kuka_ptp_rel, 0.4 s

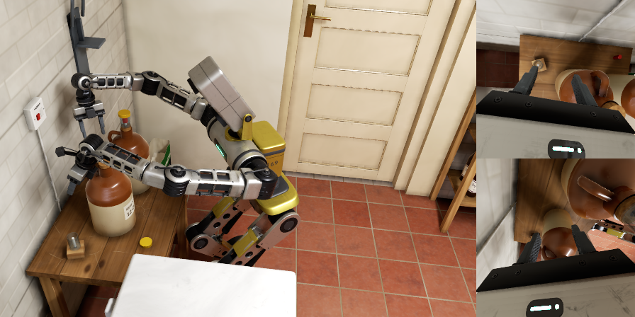R joints 113 47 -96 63 -67 104 -75, 517 -316 942, -2 24 -97, -100 -9 0, 60. L joints 101 -6 -79 36 86 -79 5, 626 -61 921, 34 -27 -90, -61 -79 0, 66. Torso joints 223. Base. Camera 638 1208 1984, -35 -70 -62, -91 41 5

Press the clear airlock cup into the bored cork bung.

R: PTP_REL {A1 0.03, A2 -0.04, A3 0.00, A4 -0.06, A5 0.01, A6 0.05, A7 0.00}
L: PTP_REL {A1 -8.35, A2 4.93, A3 -4.48, A4 4.17, A5 -2.87, A6 12.59, A7 1.53}
